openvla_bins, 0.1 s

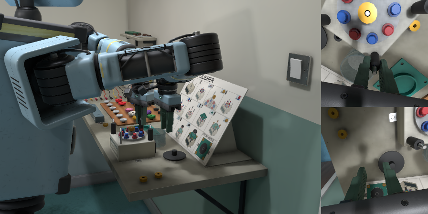R 21 69 1201, -1 96 27, -44 -25 86, 31. L -76 56 1380, 0 96 27, -72 -19 67, 17. Base. Camera 529, 1 -96 -27

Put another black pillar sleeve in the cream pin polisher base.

128 128 128 128 128 128 71 128 128 128 128 128 128 70 128 128 128
